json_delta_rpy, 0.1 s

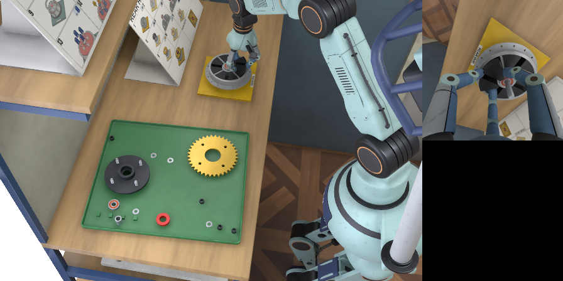R 389 -381 87, 1 -1 -100, 100 0 1, 40, tips 0 -27 147, 25 14 147, -24 14 147. Base. Camera 290 795 1255, 9 -59 -81, -98 -17 1

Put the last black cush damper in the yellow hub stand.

{"arm": {"position": {"x": 0.5, "y": -0.3, "z": -3.8}, "grip": 0.18}}
